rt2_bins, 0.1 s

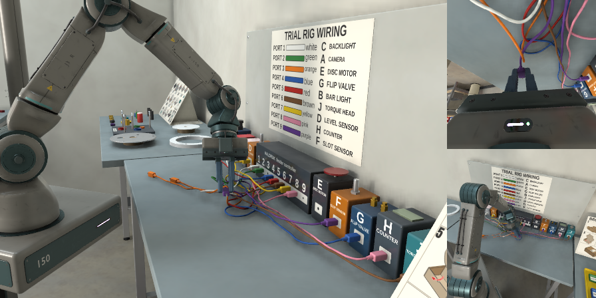R 473 213 924, 19 -46 -87, 92 40 -1, 15. Base. Camera 768 -618 1237, -33 91 -24, 94 34 0

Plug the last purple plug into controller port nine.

0 135 130 128 128 127 153 255 128 128 128
